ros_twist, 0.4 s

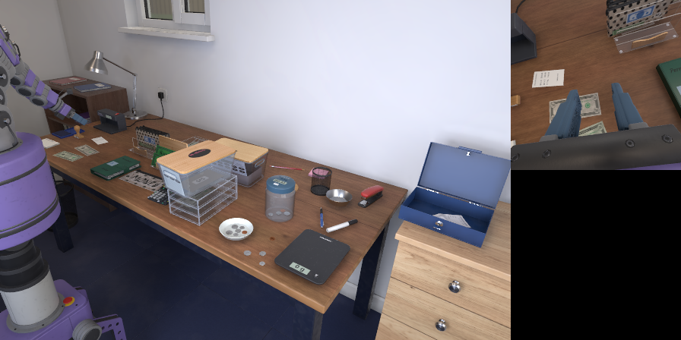R 546 409 192, 68 -9 -72, -13 -99 -1, 44. Base. Camera -307 -1229 746, 74 51 -45, 58 -82 1

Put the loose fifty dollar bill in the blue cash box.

twist: {linear: {x: -0.073, y: 0.166, z: -0.141}, angular: {x: -0.01, y: -0.03, z: 0.21}}
gripper: {position: 0.044}
cmd_vel: {linear: {x: 0.000, y: 0.000}, angular: {z: 0.000}}
